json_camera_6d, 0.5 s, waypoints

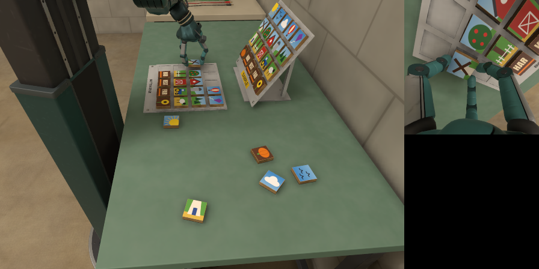R -54 -300 1062, -5 76 65, -100 1 -10, 42, tips 0 -52 154, 15 9 152, -16 9 152. Base. Camera 1378, 1 -72 -69
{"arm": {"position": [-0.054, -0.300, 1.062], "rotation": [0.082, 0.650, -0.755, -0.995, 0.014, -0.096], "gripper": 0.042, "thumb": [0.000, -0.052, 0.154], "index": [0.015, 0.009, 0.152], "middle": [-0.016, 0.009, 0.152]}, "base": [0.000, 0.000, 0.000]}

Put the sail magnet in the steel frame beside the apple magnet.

{"arm": {"position": [-0.053, -0.294, 1.068], "rotation": [0.081, 0.653, -0.753, -0.995, 0.012, -0.097], "gripper": 0.027, "thumb": [0.000, -0.047, 0.154], "index": [0.014, 0.008, 0.152], "middle": [-0.015, 0.008, 0.152]}, "base": [0.000, 0.000, 0.000]}
